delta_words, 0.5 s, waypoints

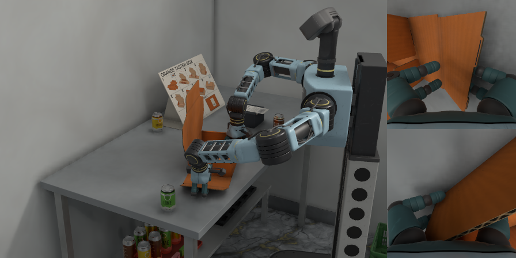R 180 922 1952, 0 100 1, -81 1 -59, 6, tips 19 -16 107, 19 6 107, -19 10 108, -19 -17 108. L 33 905 1619, 11 87 48, -19 49 -85, 33, tips 18 25 109, 19 -25 109, -19 -25 110, -19 25 109. Base. Camera 922, 0 38 92, 100 0 0

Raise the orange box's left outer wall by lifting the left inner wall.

R right 1 down 6 tipright 1 close 6t500504497i500492494m500491493r500510493 L right 13 up 70 away 59 tipaway 1 open 1t500500500i500500500m500500499r500500500 B500500500
